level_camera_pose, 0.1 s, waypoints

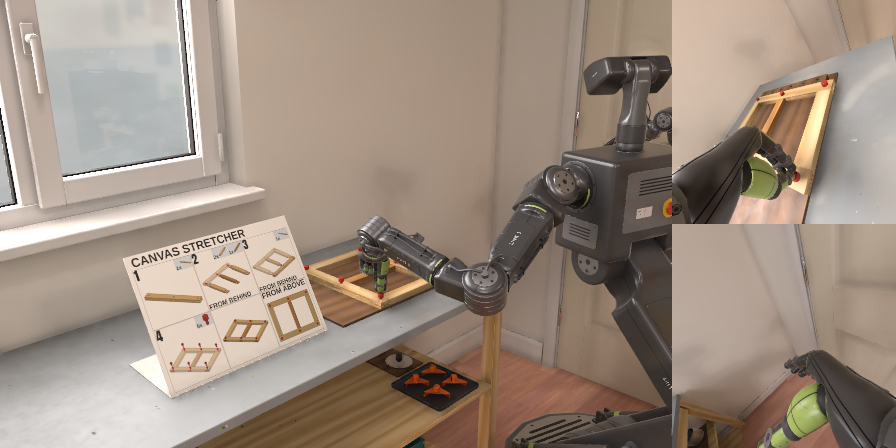R 840 423 2021, -79 61 1, 17 20 96, 96, tips 15 -12 123, 21 106 124, 4 106 125, -13 107 122, -28 104 102. L 99 652 1531, 0 100 7, -4 7 -100, 0, tips 15 -42 124, 24 -50 125, 6 -50 125, -10 -41 60, -22 -40 55. Base. Camera 712, -1 30 95, 100 2 0
R710606755421561501517520596096t500500500i500500500m500500500r500500500l500500500 L525663633500600507496507400000t500500500i500500500m500500500r500500500l500500500 B500500500

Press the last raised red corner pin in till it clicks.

L525667632500600507496507400000t501496498i500501500m499502498r500500499
